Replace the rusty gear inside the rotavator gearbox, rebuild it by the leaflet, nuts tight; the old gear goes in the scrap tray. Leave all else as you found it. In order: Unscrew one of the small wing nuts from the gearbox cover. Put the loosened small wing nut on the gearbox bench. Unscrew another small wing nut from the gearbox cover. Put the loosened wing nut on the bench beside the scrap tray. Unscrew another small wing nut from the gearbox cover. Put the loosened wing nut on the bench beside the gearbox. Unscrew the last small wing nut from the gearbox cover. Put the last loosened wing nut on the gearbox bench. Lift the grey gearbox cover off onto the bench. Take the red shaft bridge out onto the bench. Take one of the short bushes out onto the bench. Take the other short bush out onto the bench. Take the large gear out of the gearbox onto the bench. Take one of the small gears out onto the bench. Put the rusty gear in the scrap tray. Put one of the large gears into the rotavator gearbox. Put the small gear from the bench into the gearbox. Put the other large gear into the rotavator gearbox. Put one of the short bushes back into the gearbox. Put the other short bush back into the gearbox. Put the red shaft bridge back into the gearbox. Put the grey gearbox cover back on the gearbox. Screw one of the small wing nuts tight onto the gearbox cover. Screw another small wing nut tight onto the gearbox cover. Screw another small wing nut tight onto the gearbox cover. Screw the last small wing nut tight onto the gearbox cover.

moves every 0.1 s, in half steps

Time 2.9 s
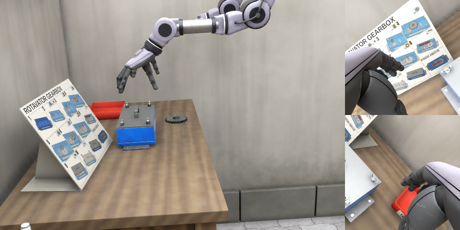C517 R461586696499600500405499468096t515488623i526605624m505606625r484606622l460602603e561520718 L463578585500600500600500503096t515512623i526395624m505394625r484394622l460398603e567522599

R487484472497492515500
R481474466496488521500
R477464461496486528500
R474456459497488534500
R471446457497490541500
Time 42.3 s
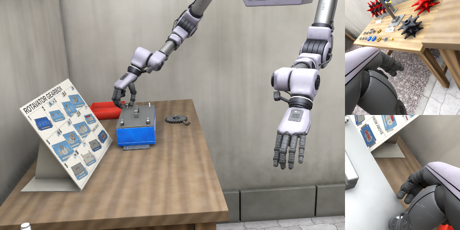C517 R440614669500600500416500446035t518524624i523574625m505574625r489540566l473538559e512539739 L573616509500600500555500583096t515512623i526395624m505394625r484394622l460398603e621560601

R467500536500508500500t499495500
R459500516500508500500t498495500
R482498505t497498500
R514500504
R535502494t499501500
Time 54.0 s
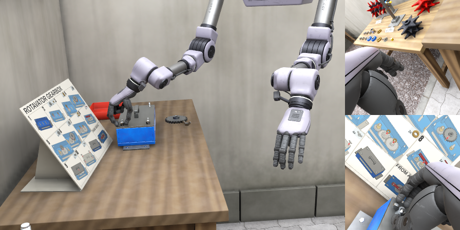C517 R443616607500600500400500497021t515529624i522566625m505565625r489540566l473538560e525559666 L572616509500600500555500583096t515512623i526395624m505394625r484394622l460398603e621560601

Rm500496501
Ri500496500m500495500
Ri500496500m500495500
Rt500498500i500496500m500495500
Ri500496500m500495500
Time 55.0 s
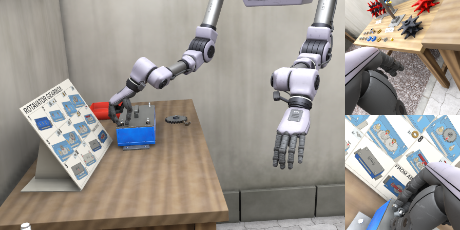C517 R442615607500600500400500497015t515526624i521554626m505557626r489540566l473538560e525559666 L572616509500600500555500583096t515512623i526395624m505394625r484394622l460398603e621560601

Rt503534487i499485492m500484491r500500497l500500498
Rt506546475i498477487m500476485
Rt506544473i498477486m500475484r500500497l500500497
R502500501500494500500t506543474i498476487m500474484r500500497
R502500501500462500500l500500498
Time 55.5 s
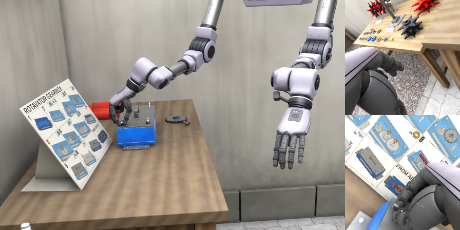C517 R442616607500600500400500495003t516535623i521551624m505555625r489541562l473538557e525559666 L572616509500600500555500583096t515512623i526395624m505394625r484394622l460398603e621560601

R504500500500426500500m500474483r500500497l500500498
R506500502500408500500r500500497l500500498
R506500502498406499500
R505500503499404497500t503542474i498476486r500501497l500501498
R505500503501410498500t501534482i498481490m500480488
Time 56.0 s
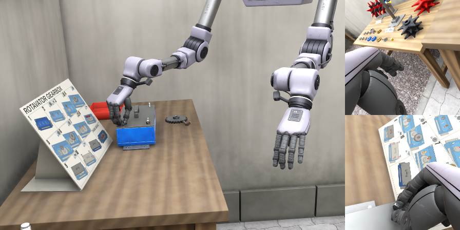C517 R443616607500600500438500422003t518535623i521552625m505554625r488541558l473538553e519560680 L572616509500600500555500583096t515512623i526395624m505394625r484394622l460398603e621560601

R505500503500442500500t500512496i499493498m500493497r500500501l500499500
R502500504498478499500t501500500i500501500m500501500l500499501
hold
Rt500500499i500500499m500500499
Rt500499499i500500499m500500499
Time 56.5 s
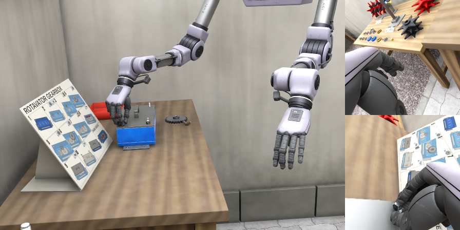C517 R443615608500600500452500412008t518533623i521555625m505557626r488541559l473538554e514558683 L572616509500600500555500583096t515512623i526395624m505394625r484394622l460398603e621560601

Rt500497499i500502499m500502499
Rt499493501i501508500m500508500r500499502l500500502
Rt498491502i501514500m500513500r500499504l500500504
Rt498490502i502516501m500516500r500499505l500500504
Rt498491501i501513500m500517499r500500504l500500503
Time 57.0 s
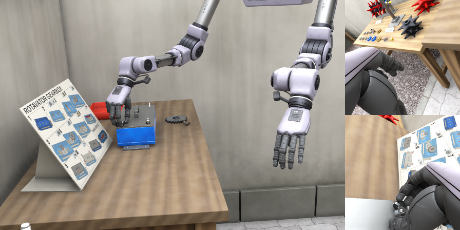C517 R443616608500600500452500412033t517523624i523570625m505572625r489540564l473538558e514558683 L572616509500600500555500583096t515512623i526395624m505394625r484394622l460398603e621560601

Rt498493500i501506500m500508499r500500503
Rt498494500m500500501l500500501
Rm500496501
Rm500496501
Rt500501500m500499500
Rt501508499i500498500m500497499
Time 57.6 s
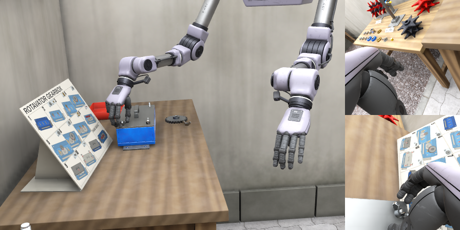C517 R443615608500600500452500412043t514516624i523574625m505575625r489540566l473538559e514558682 L572616509500600500555500583096t515512623i526395624m505394625r484394622l460398603e621560601

Rt502522496i499491499m500491497r500501498l500500498
Rt503533490i499485497m500485495r500500497
R496500500t500495501i500503500m500503501r500500501l500500501
R471498500500502500500t499484504m500508503
R444496495500506500500t498479504i501511502
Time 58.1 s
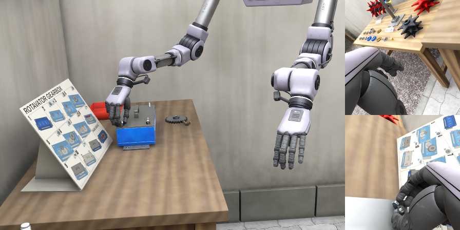C517 R442616608500600500452500412029t516527623i523571624m505571624r489540565l473537559e513557682 L573616510500600500555500583096t515512623i526395624m505394625r484394622l460398603e621560601

R444498480500508500500
R465500463500508500500t500498500i500501501
R495500449500508500500t500503500
R519498448499508502500t502507500i500499500
R541498467499508502500t503507500
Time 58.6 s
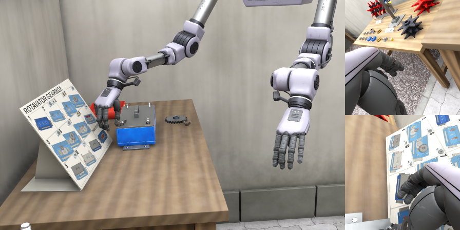C517 R435615599500600500446500416043t513516625i523574626m505574625r489540566l473538560e509553669 L572616509500600500555500583096t515512623i526395624m505394625r484394622l460398603e621560601

R553500492500508500500t503506499
R552502519500508500500t503504499
R538504541500508500500t503500500
R511504553501510498500
R484504554501510498500t501495501
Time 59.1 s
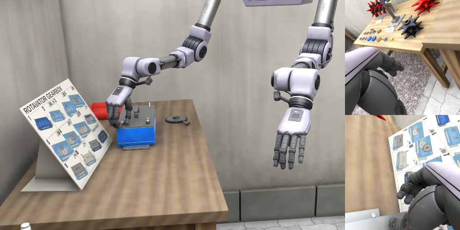C517 R444615604500600500439500420034t517525624i523574625m505574625r489540566l473538560e517559678 L573616509500600500555500583096t515512623i526395624m505394625r484394622l460398603e621560601

R460500536500508500500t499495501
R448500514502508501500t498494500
R449498486502508501500t496496500
R462496463499508502500
R488496449499506502500t497502500
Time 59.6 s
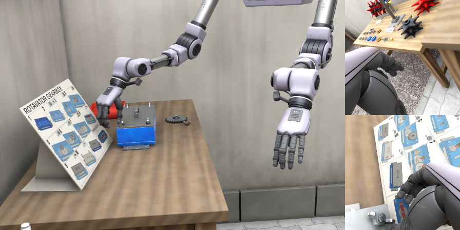C517 R434615607500600501434501425043t516515625i523574625m505574625r489540566l473538560e511555674 L572616510500600500555500583096t515512623i526395624m505394625r484394622l460398603e621560601

R514498449500508500500t499504500
R537498465500508500500t500506500
R550498485500508500500t503507500
R552502515500508500500
R542506539500508500500t504501500
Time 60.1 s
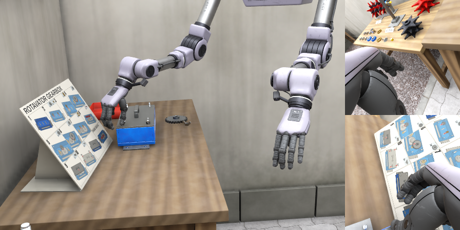C517 R440614599500600500429500430034t513524624i523574625m505574625r489540566l473538560e518558671 L572616509500600500555500583096t515512623i526395624m505394625r484394622l460398603e621560601

R517506554501508498500t503497500
R489504555501508498500t502495500
R462500540500508500500t500495500
R449500520500508500500t498495500
R449498491500508500500t497497500
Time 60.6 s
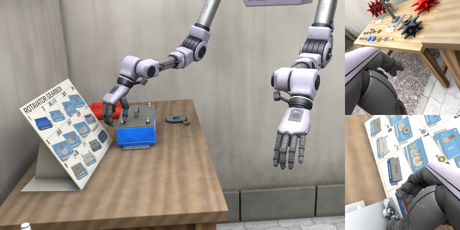C517 R437615610500600500424500436040t518518624i523574625m505574625r489540566l473538560e516558679 L573616510500600500555500583096t515512623i526395624m505394625r484394622l460398603e621560601

R458498466500508500500t496500500
R485496450499508502500
R512496448499508502500t499504500
R536500463500508500500t501505500
R550500482500508500500t503505500
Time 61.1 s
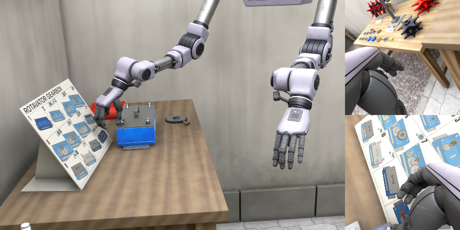C517 R434614600500600500419500441040t511518624i523574625m505574625r489540566l473538560e515555667 L572616510500600500555500583096t515512623i526395624m505394625r484394622l460398603e621560601

R553502510500508500500t504503500
R545504537500510500500
R520506554501510498500t503497501
R495504556501508498500t501496501
R469500537502506501500t499495501
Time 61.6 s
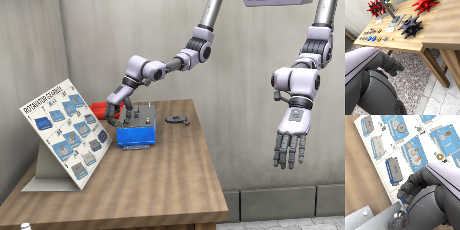C517 R441614608500600500415500448036t518523624i523574625m505574625r489540566l473538560e521560676 L573616509500600500555500583096t515512623i526395624m505394625r484394622l460398603e621560601

R459500516502506501500
R482500505500504500500t497497500
R514500504t497500500
R537502495t499501500
R538502482
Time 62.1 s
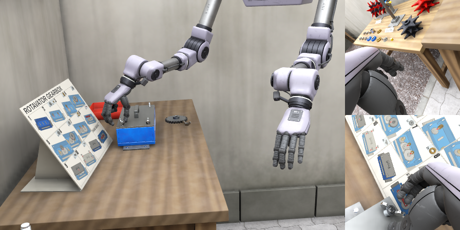C517 R440615610500600500413500450040t515518625i523574625m505574625r489540566l473538560e521560677 L572616510500600500555500583096t515512623i526395624m505394625r484394622l460398603e621560601

R521500483
R507500493
hold
hold
Rt500503499i500498500m500498500
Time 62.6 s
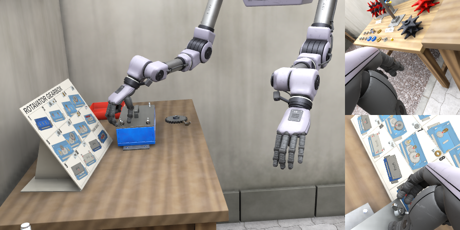C517 R443615608500600500413500450039t515519625i523574625m505574625r489540566l473538560e523561676 L572616509500600500555500583096t515512623i526395624m505394625r484394622l460398603e621560601

Rt500507499i500495500m500495500
Rm500495500
Rt500504500i500495500m500495500
Rt500503500i500495500m500495500
Rt500503500i500495500m500495500
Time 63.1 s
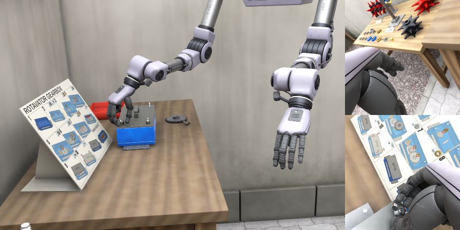C517 R443615608500600500413500450024t515527624i522566625m505566625r489540566l473538560e523561676 L572616509500600500555500583096t515512623i526395624m505394625r484394622l460398603e621560601

Rt500503500i500495500m500495500
Rt500504500i500495500m500495500
Rt500504500i500495500m500495500
Rt500504500i500495500m500495500
Rt500504500i499495500m500494500
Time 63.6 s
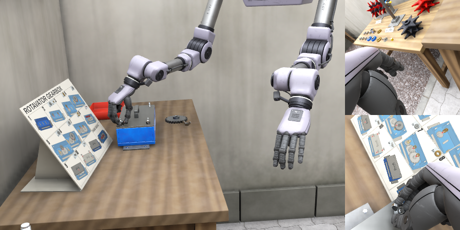C517 R443615608500600500413500450012t515532624i521559625m505559626r489540566l473538560e523561676 L572616509500600500555500583096t515512623i526395624m505394625r484394622l460398603e621560601

Rt500504500i499495500m500494500
Rt500499500i499494500m500500499
Rt500501500m500498499
Rt501510497i500496498m500494497r500500499l500500499
Rt501517495i500494497m500491497r500500497l500500497
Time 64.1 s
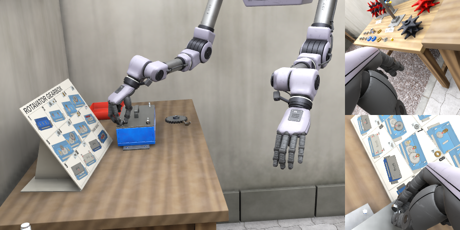C517 R443615608500600500413500450008t515532624i521554626m505556626r489540566l473538559e523561676 L572616509500600500555500583096t515512623i526395624m505394625r484394622l460398603e621560601

R502500501500496500500t501517494m500491496
R502500501500466500500t501516495i499493497m500491496r500500497
R502500501500434500500r500500497l500500498
R501500503500418500500t501515495m500490495l500500498
R501496503500420500500t501518494i499492497m500489495r500500497l500500498
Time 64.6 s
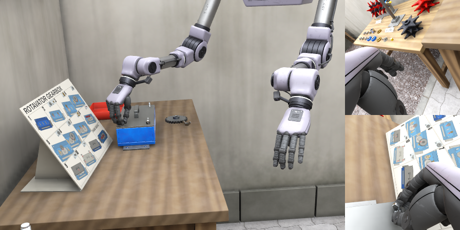C517 R443615608500600500445500417006t516534624i521554625m505556626r489540561l473538555e517560681 L572616509500600500555500583096t515512623i526395624m505394625r484394622l460398603e621560601

R501486503498448499500t501520493i499491496m500488494r500500497l500500498
R500476500498480499500t501521492l500501498
R500474500m500487494r500501498l500501498
R500474500t501517494i499493497m500489495r500501498l500501498
R499484502t500514495i500494498m500490495l500501498
